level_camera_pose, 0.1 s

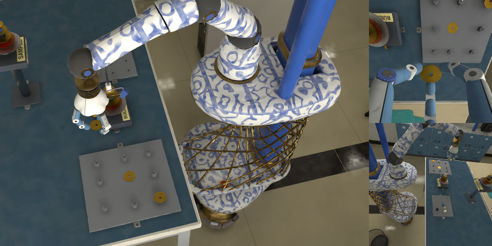R -224 1021 711, -1 100 -1, -25 -1 -97, 34, tips 0 -24 147, 22 13 146, -22 12 147. Base. Camera 2028, 3 82 58, 100 -3 0
R444755428499600499475499403034t500500500i500500500m500500500 B500500500

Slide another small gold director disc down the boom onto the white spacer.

R445747438499600499475499403019t500503499i497498499m504498498
